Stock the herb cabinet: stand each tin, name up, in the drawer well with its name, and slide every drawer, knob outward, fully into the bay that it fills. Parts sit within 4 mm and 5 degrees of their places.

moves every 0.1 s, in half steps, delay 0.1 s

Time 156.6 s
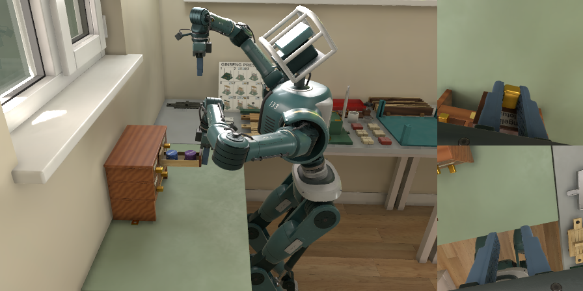C529 R484611604500600500503500600027e527583660 L489673534487599500496500400017e511619460

L472498502
L462500501
L449500502
L441500502
L438498502e487500518
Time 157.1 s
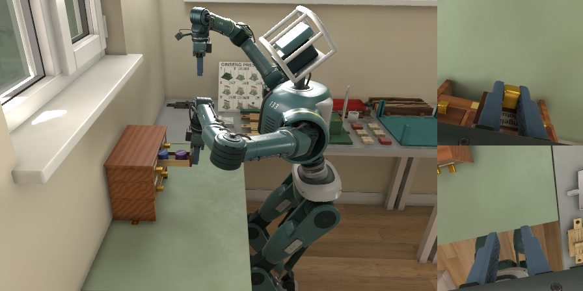C529 R484611604500600500503500600027e527583660 L479673535487599500496499400017e508620463

L436500503e485496522
L436500503
L436500503
L438500502
L446500502
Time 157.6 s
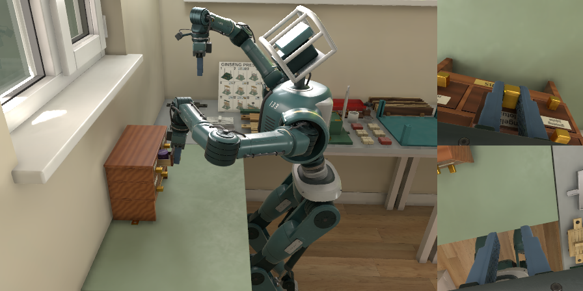C529 R484611604500600500503500600027e527583660 L461673535487599500496499400017e504621469

L458500502
L470500501
L482500501
L487500501
L487500501500500500510
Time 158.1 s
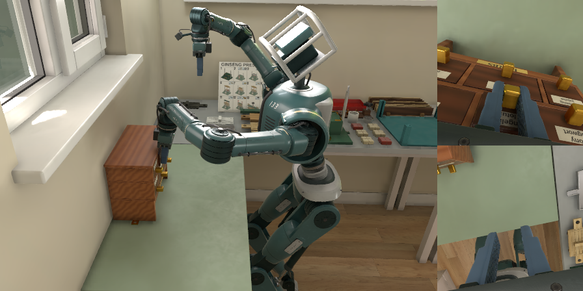C529 R484611604500600500503500600027e526583660 L454673535487599500496499400017e502621472

L492500500
L494500500
hold
hold
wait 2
L510498499
